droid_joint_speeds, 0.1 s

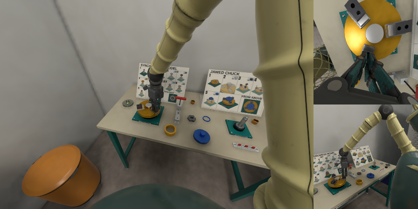R joints 151 -10 21 109 -4 -40 158, 659 27 113, 1 0 -100, 75 -66 0, 6. Torso joints 549. Base. Camera 136 2 567, 77 3 -64, 3 -100 0

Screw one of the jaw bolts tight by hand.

[-0.01, 0.01, 0.00, -0.01, -0.01, -0.01, -0.01, 0.82, 0.000, 0.000, 0.000, 0.00]
